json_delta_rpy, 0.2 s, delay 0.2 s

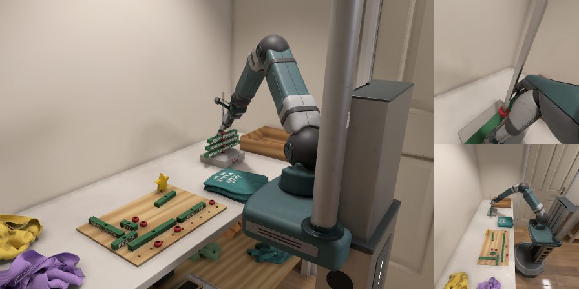R 632 -405 897, 44 16 -89, 35 -94 0, 70, tips 15 -12 123, 15 101 125, 6 43 74. Base. Camera -283 837 1371, 57 -75 -33, -80 -61 0

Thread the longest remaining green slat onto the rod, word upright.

{"arm": {"position": {"x": -30.5, "y": 13.8, "z": 4.8}, "rotation": {"roll": -3.0, "pitch": 6.0, "yaw": 6.1}, "grip": 0.47, "thumb": {"thumb_x": 0.0, "thumb_y": 8.0, "thumb_z": 0.1}, "index": {"index_x": 0.0, "index_y": -5.0, "index_z": 0.0}}}
